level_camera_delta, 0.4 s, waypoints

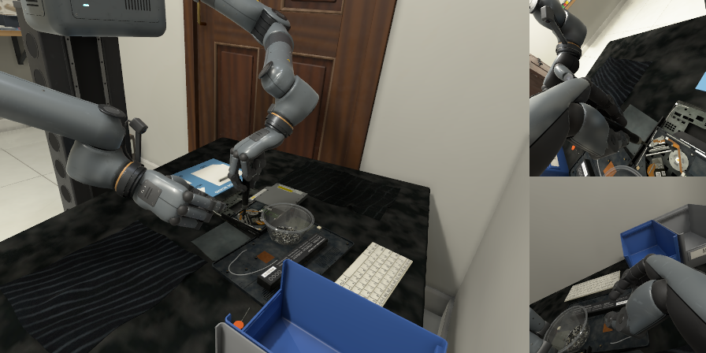R -75 318 517, 72 50 48, 55 0 -83, 8, tips 17 29 123, 25 64 125, 6 44 75, -13 40 67. L -19 336 650, -2 100 -6, 86 5 50, 7, tips 16 -34 123, 24 -57 124, 6 -59 124, -14 -43 56. Base. Camera 960, 3 44 90, 100 -7 0

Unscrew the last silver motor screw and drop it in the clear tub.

R500500500500500500499t499500500i500500500m500500500r500500500 L503499501498601504493t505465483i499518492m500520488r500500500 B500500500
